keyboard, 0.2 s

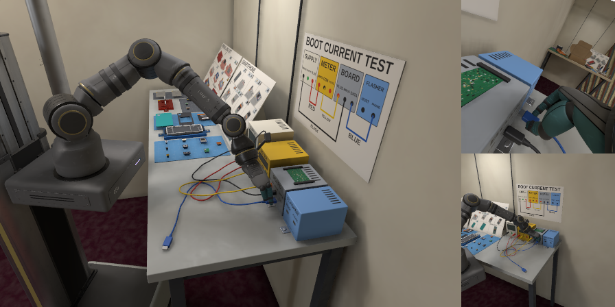R 112 491 622, 35 94 5, 18 -2 -98, 5, tips 14 27 104, 13 50 106, 6 38 52. Base. Camera 541, 1 49 87, 100 -2 0

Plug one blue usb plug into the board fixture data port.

> d2 w1 e1 x5
